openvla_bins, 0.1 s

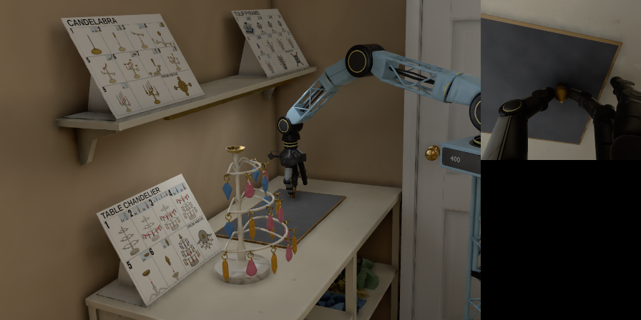R 223 119 2365, 5 97 24, 37 -25 89, 21, tips 0 -23 176, 30 98 175, 0 22 178, -30 99 175. Base. Camera 788, -5 -97 -26

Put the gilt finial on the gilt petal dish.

128 123 125 128 123 127 11 128 128 128 128 125 130 128 128 128 128 128 128 128 128 128
